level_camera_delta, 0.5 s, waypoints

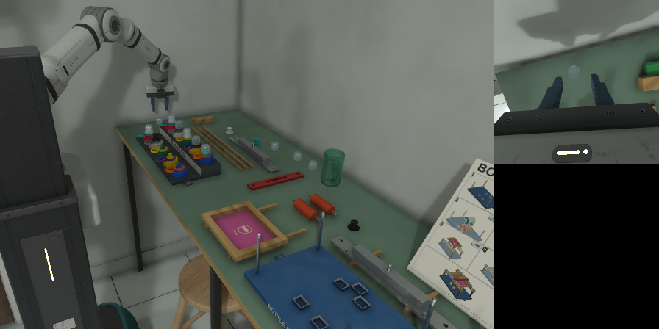R -360 552 1618, -11 95 29, 94 0 35, 44. Base. Camera 631, 2 45 89, 100 -3 0

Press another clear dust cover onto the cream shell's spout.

R498525508499489499500
